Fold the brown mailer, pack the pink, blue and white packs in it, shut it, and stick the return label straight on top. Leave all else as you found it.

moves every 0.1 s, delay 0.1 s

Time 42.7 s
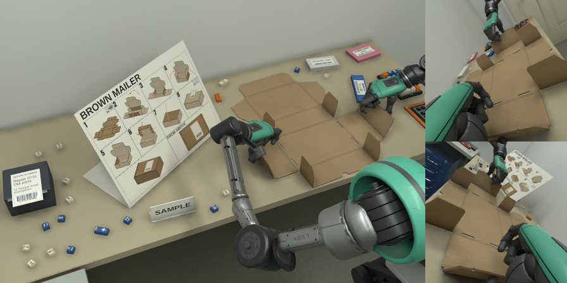C545 R622762543475597492405474485026t516516607i517570607m506543575r490540566l479539560e711722492 L535761503522597514427526437032t517487608i516422607m506457574r490460566l479461560e523734403

R514503503497494506500i501495500 L488502491503507493500
R514503503497494506500i501495500 L489502491503507493500t499499500i500499501
R511501502498495505500i501495500 L486492491t499505508i499493510
R505501501i500495500 L481478491t499509514i499488518
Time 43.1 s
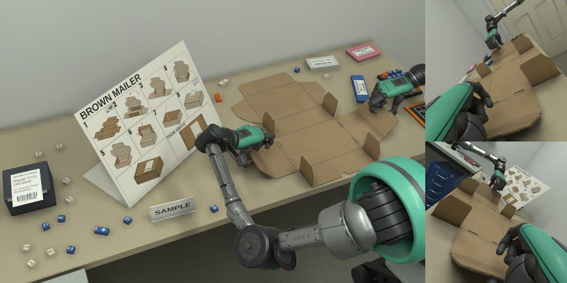C545 R627763544468594486409465478023t516516607i518564608m506543575r490540566l479539560e711723492 L530761499531594515424535445034t516487610i516419611m506457574r490460566l479461560e523733404

Ri500495500 L491473497499496503500t497514514i499485514
Ri500495500 L512482508496491507500t499513508i500490506
Ri501495500 L529490517495487509500t501510503i500493501
Ri501495500 L534491520495486510500t503505501
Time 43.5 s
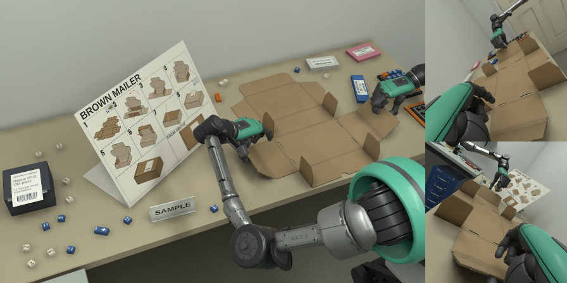C545 R627763544467593486409465478020t516516607i518558608m506543575r490540566l479539560e710723492 L532753501522596514428526435059t514503624i515402625m506457574r490460566l479461560e521731403

Ri501495500 L534493519495486509500t500502500
Ri500495500 L533496519495487508500
Rt500503499i500498498m500500499 L534501517496488505500t499501500
Rt501513497i502491493m500500497r500501498l500500498 L535505516496488503500
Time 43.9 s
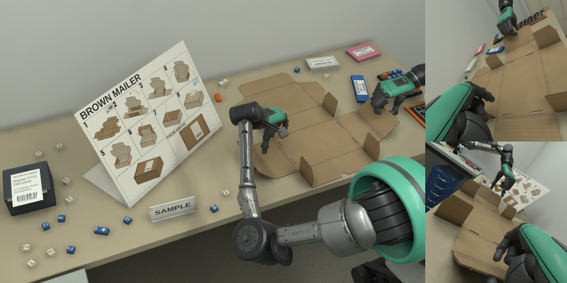C545 R627763544468594486409465478017t516516607i519553608m506543575r490540566l479539560e710723492 L544751508509599510438514423062t515505624i515401625m506457574r490460566l479461560e522731406

Rt502523493i504483487m500500497r500500497l500500497 L536507516497489502500
Rt503525491i505481486m500500497r500500497 L535507516497490502500
Rt502517494i502488493m500500497r500500497l501500497 L535507516497490502500
Rt503523490i503484490m500500497r500500497 L535508516496489502500
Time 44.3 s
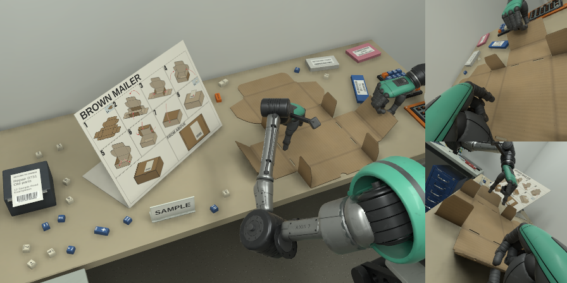C545 R627763544467593486409465478000t516530606i521545603m506543570r490540563l479539556e710723492 L560755516505600506452507412062t515506624i515401625m506457574r490460566l479461560e528734415

Rt504523487i504482487m500500497r500500497l500500498 L536508516496489503500
Rt504522485i505481484m500500497r500500497l500500498 L535508516496489503500
Rm500500497l500500498 L526511512498492502500
Rt504521483i505481482m500500497r500501497l500501498 L512516505
